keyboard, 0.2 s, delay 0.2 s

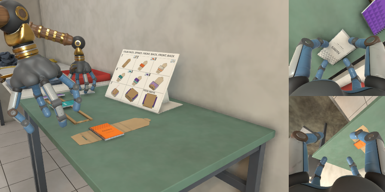R -265 243 648, 24 97 7, 75 -23 62, 118, tips 0 -69 179, 68 0 179, 0 68 179, -68 0 179. L -389 361 1435, 1 100 0, -82 0 -57, 106, tips 0 63 179, 48 0 177, 0 -63 179, -47 0 176. Base. Camera 1184, 0 27 96, 100 1 0

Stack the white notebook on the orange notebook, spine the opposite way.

L> r18 x15 index 3 0 1 middle 0 -2 1 ring -4 0 2
